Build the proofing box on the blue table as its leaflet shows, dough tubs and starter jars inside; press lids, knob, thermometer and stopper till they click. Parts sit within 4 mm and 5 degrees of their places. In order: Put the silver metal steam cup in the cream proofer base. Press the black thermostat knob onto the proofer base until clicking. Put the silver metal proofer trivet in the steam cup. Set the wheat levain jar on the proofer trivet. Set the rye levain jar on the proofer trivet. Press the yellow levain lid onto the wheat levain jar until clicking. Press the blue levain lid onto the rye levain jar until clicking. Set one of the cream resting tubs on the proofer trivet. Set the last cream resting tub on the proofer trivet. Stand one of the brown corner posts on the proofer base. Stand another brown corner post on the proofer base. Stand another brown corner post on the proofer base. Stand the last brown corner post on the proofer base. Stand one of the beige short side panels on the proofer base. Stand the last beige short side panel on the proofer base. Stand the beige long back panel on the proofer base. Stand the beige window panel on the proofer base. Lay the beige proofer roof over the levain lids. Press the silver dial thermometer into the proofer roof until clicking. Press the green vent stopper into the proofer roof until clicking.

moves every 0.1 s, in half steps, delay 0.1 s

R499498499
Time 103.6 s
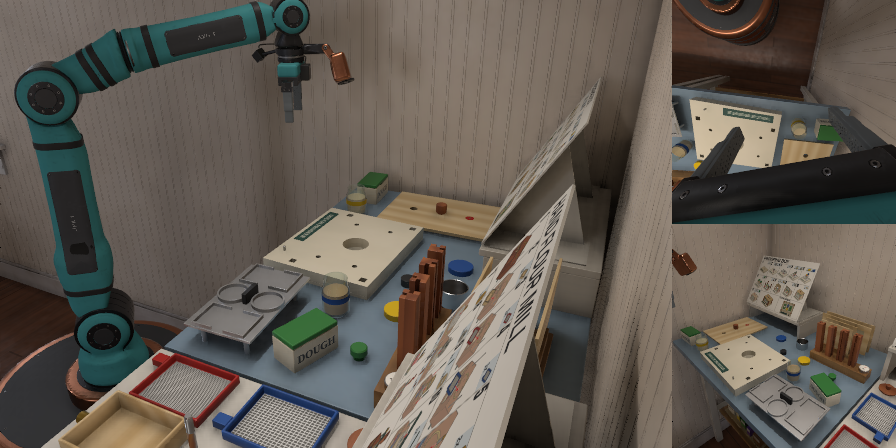C526 R467588584500600500509500600110

B504498500
B516494500
B531489500
B543484500
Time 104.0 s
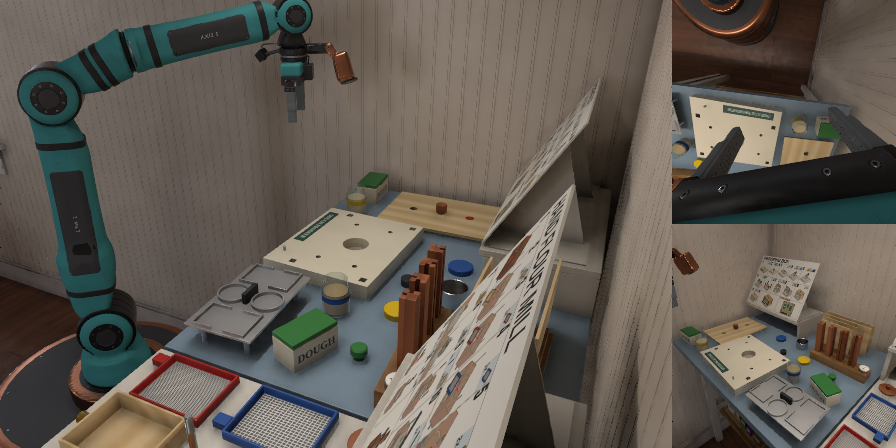C526 R470588582500600500509500600110

B549482500
B550481500
B546483500
B536487500
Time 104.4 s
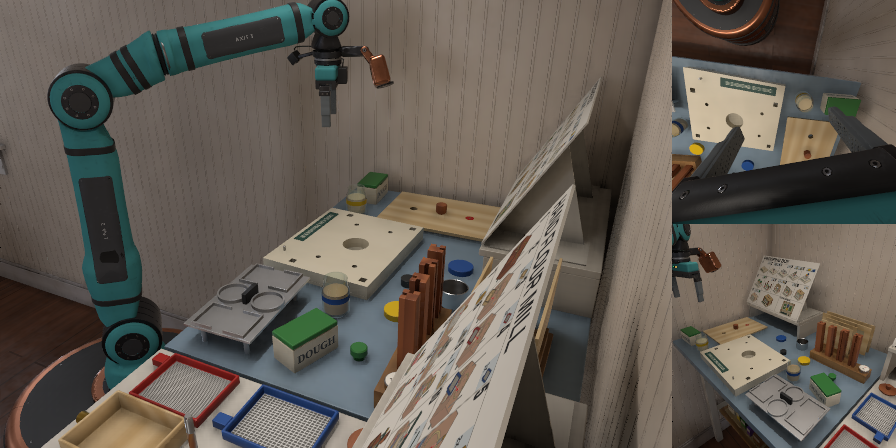C526 R491589572500600500509500600110

R493496501 B522492500
hold
hold
hold
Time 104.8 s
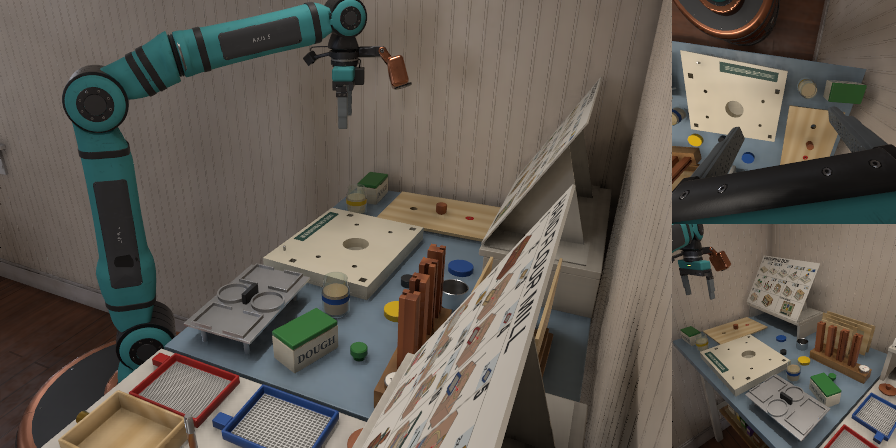C526 R498588569500600500509500600110

hold
hold
hold
hold
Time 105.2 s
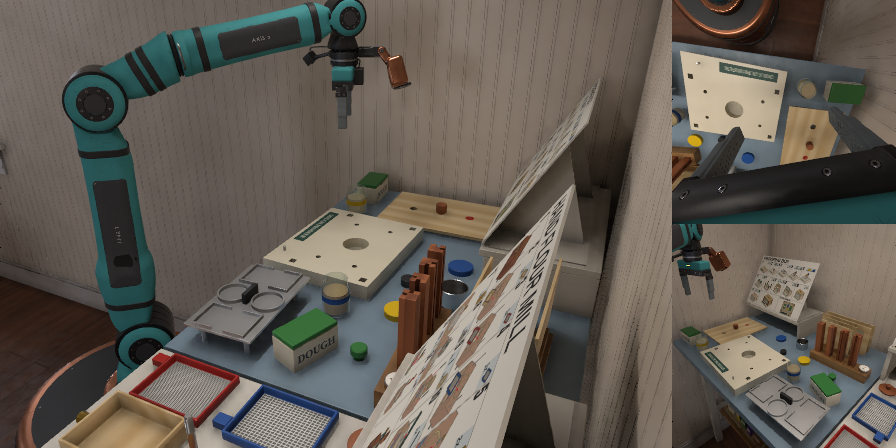C526 R498589569500600500509500600110

R505488488500496500500
R513482472500490500500
R530482443500480500500
R547488415500468500500
R562494387500454500500
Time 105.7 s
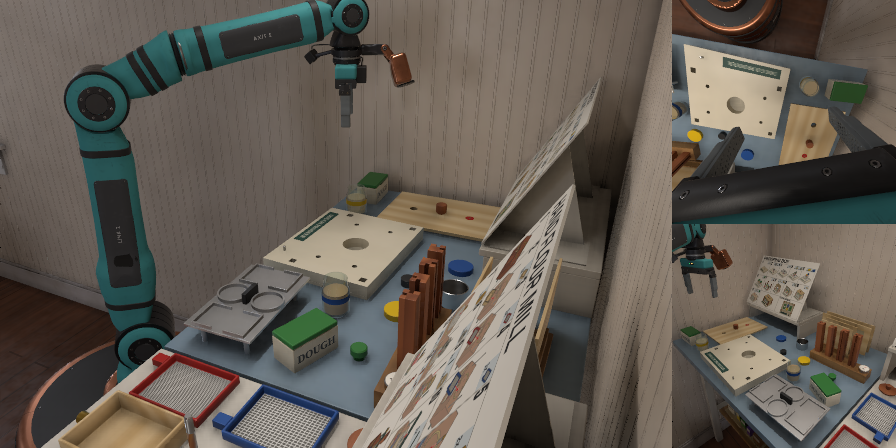C526 R500587565500600500504500600110

R570500369500444500489
R575506362499436499500
R574510361499432499481
R572514362499428499500
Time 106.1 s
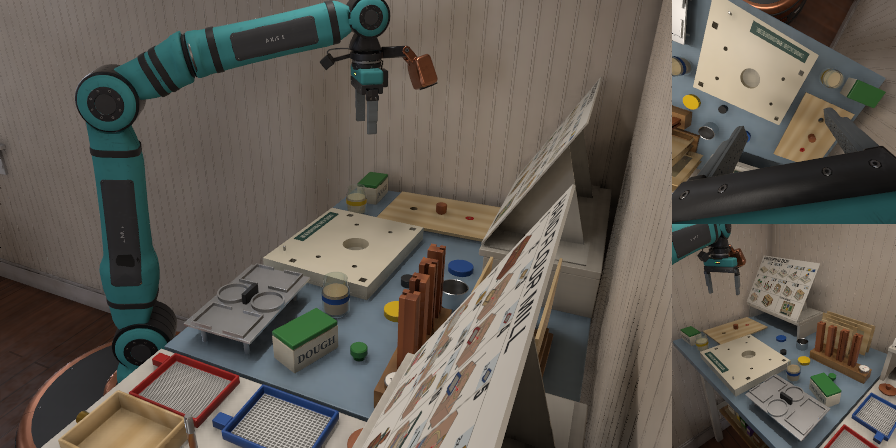C526 R512587546499600500476500597099

R571518363499426499490
R571522366499424499500
R571528366499424499495
R570536369500424500500
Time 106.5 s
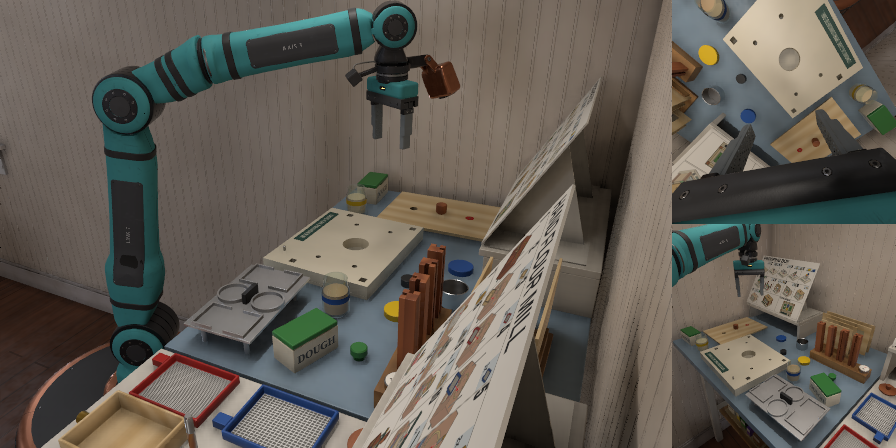C526 R525590522500600500434500575075

R569544370500424500500
R569554373499426499500
R567566377499428499500
R564580383497432500500
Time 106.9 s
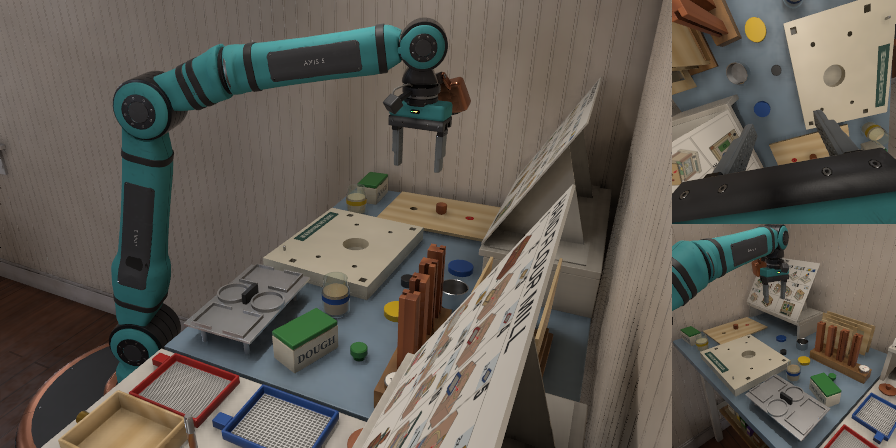C526 R536597503500600501411500546075

R561596391497436500500
R552616405497442500500
R542630421500448500500
R530636443500456500500
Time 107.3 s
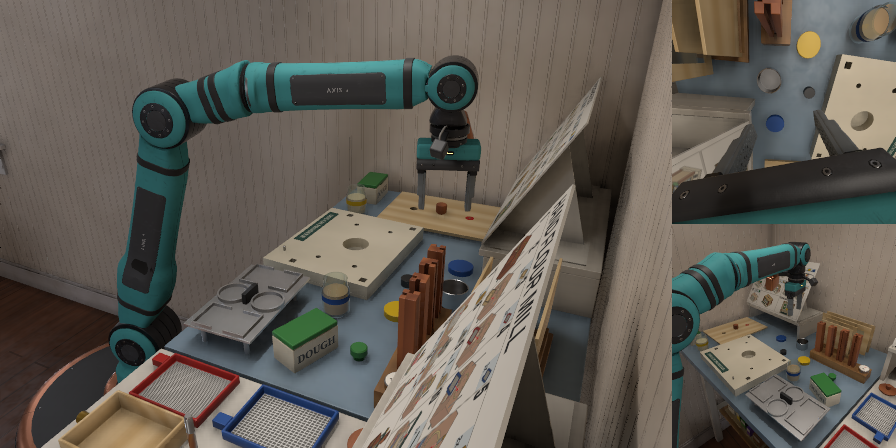C526 R546612485500600500401500510075

R519630464500464500500
R509608483499476499500
R502580493
R499546499
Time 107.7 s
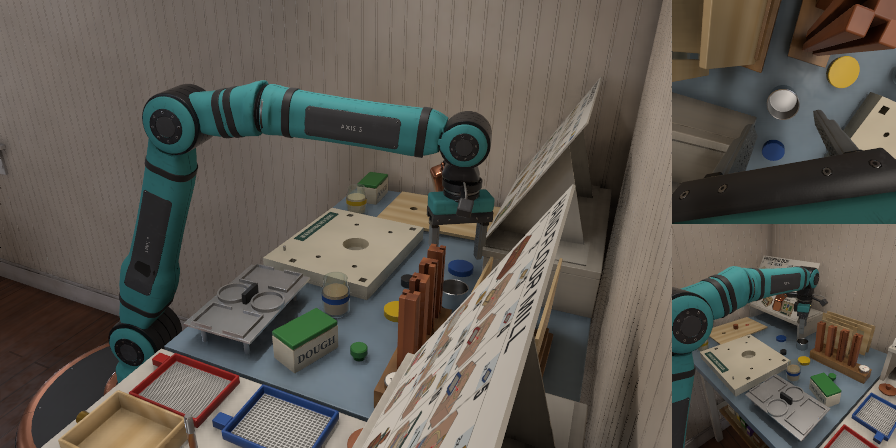C526 R551634477500600500401500488075

R497520500500498500500
hold
hold
hold
